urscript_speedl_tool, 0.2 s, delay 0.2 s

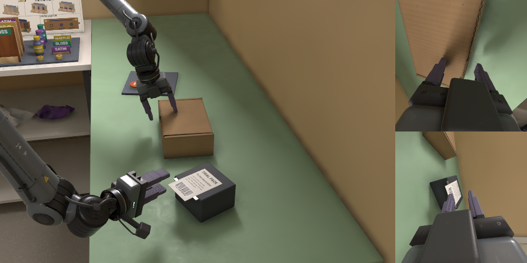R -82 652 806, 64 17 75, 21 -98 4, 34. L -107 696 1214, 27 96 3, -95 27 -13, 70. Camera 1637, 0 54 84, 100 -1 0

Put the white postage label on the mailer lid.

speedl(in_tool([-0.002, 0.001, -0.002, 0.00, 0.00, 0.00]), a=5) # right
rq_move(162) # right
speedl(in_tool([-0.002, -0.040, -0.091, 0.02, 0.00, 0.00]), a=5) # left
rq_move(173) # left
